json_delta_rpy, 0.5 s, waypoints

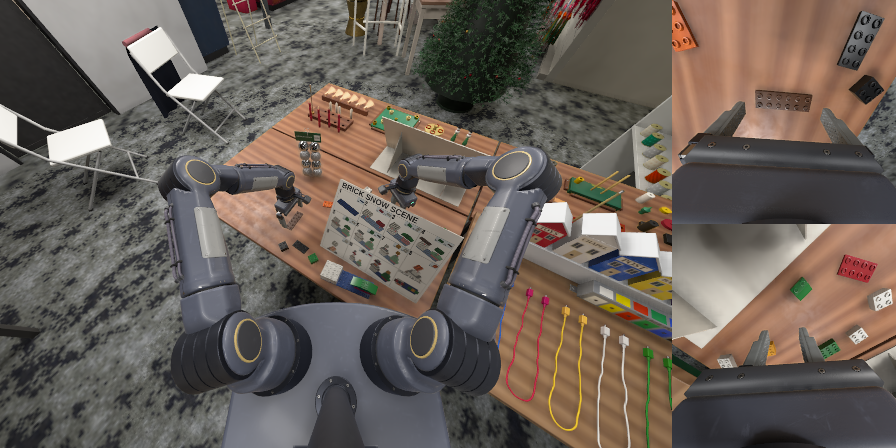R 561 -239 112, 0 0 -100, 93 38 0, 42. L 575 183 51, 0 0 -100, -88 47 0, 110. Base. Head 0 58. Camera 43 0 834, 53 0 -85, 0 -100 0

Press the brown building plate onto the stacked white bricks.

{"right": {"position": {"x": -0.9, "y": -0.8, "z": 0.6}}, "left": {"position": {"x": 1.5, "y": -0.2, "z": -24.7}, "rotation": {"roll": 0.0, "pitch": 0.0, "yaw": 0.2}}, "base": {"forward": 0.0, "left": -0.1, "turn_left": 0.0}, "head": {"pan": 0.1, "tilt": -0.1}}
